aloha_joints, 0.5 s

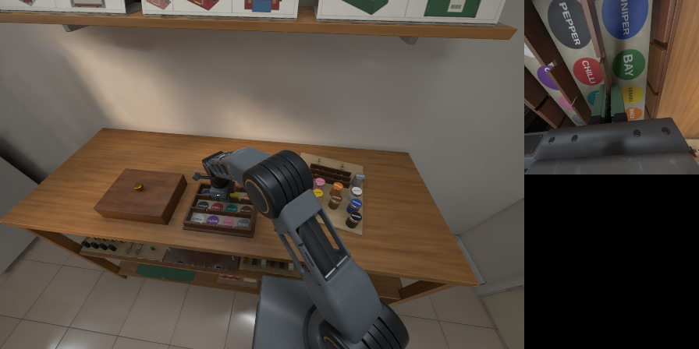R joints -45 47 82 0 51 -45, 441 379 926, 0 0 -100, 100 0 0, 4. Torso joints 543. Base. Camera 18 177 1569, 66 8 -75, 13 -99 0
[-0.783, 0.813, 1.434, -0.001, 0.897, -0.788, 0.05, 0.543, 0.000, 0.000, 0.000]

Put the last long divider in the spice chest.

[-0.782, 0.820, 1.434, 0.001, 0.889, -0.791, 0.20, 0.543, 0.000, 0.000, 0.000]
